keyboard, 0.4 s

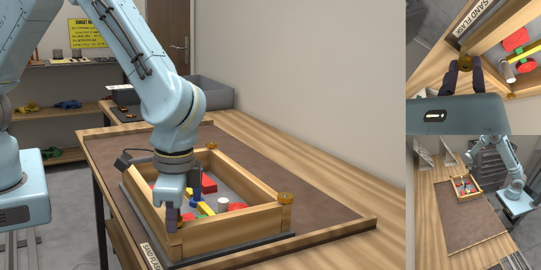R -45 345 600, 0 100 0, 8 0 100, 27. Base. Camera 445, 0 32 95, 100 -1 0

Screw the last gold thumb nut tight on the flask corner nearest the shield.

> d9 s5 e47 x4
